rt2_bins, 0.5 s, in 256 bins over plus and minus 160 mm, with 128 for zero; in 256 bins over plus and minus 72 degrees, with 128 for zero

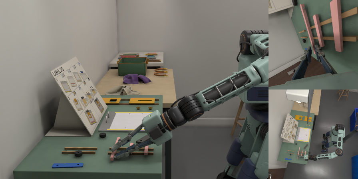R 571 455 33, 85 0 -53, -53 0 -85, 17. Base. Camera 424 1607 514, 8 -97 -23, -100 -7 -2

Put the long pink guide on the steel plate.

0 121 128 158 128 128 128 223 128 128 128
